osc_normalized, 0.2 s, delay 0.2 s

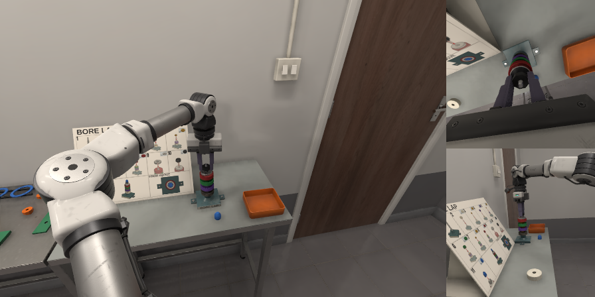R 811 -80 161, 0 0 -100, -18 -98 0, 27. Base. Camera 258 -20 552, 85 -19 -50, -22 -98 0

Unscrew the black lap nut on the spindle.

[0.001, 0.002, 0.002, 0.001, -0.002, 0.665, 1.00, 0.000, 0.000, 0.000]
